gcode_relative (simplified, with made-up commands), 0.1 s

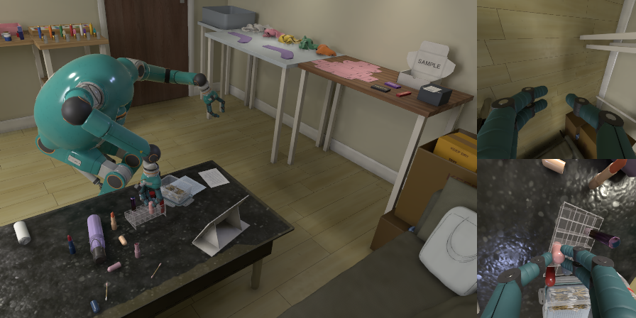R 434 -404 507, -6 1 -100, -93 37 5, 10, tips 0 -14 145, 12 14 147, -12 13 147. L 560 414 575, 47 19 -86, 67 56 48, 27, tips 0 23 145, 12 -21 146, -12 -21 146. Base. Camera 895 -1522 1438, -9 85 -51, 99 14 6

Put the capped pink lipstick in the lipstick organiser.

T1 G91 G1 X-0.2 Y0.2 Z-5.3 A0.0 B0.0 C0.0 S0.0
T2 G91 G1 X0.0 Y0.0 Z0.0 A0.0 B0.0 C0.0 S27.9
